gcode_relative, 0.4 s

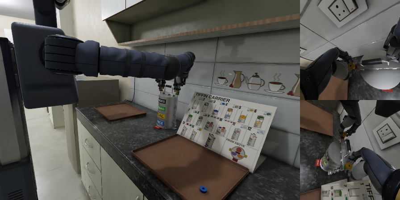R 704 -110 268, 0 0 -100, 54 84 0, 22, tips 14 29 124, 23 65 125, 6 65 125, -10 41 65, -21 39 59. L 705 47 267, 0 1 -100, -92 -39 0, 21, tips 16 -29 124, 23 -65 125, 6 -64 125, -10 -41 65, -21 -39 59. Base. Camera -25 -743 426, 61 76 -23, 78 -62 4

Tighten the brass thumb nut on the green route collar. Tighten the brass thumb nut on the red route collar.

T1 G91 G1 X-0.7 Y-0.4 Z0.3 A-0.1 B0.1 C-16.3 S4.3
T1 M100 (thumb) 0.2 8.0 -2.9
T1 M100 (index) -0.5 -4.8 -1.0
T1 M100 (middle) 0.1 -4.3 -1.0
T1 M100 (ring) 0.0 -0.1 -2.8
T1 M100 (little) 0.6 0.6 -2.3
T2 G91 G1 X-0.3 Y0.4 Z0.4 A0.0 B0.0 C-41.2 S4.2
T2 M100 (thumb) -0.2 -6.6 -2.2
T2 M100 (index) -0.3 5.0 -1.2
T2 M100 (middle) -0.1 3.6 -1.7
T2 M100 (ring) 0.0 0.0 -2.6
T2 M100 (little) 0.8 -0.1 -2.3
